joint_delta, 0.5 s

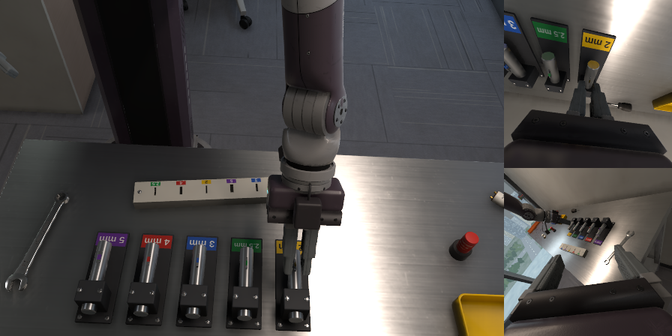R joints 20 2 83 98 -74 -68 -158, 358 -83 985, 53 76 -39, 65 -65 -38, 94. L joints 27 46 37 77 -58 -16 33, 533 370 865, 52 0 -86, 0 100 0, 14. Torso joints 782. Camera 803 285 1443, -60 3 -80, -2 100 5

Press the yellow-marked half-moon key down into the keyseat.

R499500500500500500500500 L421496450501525720516486
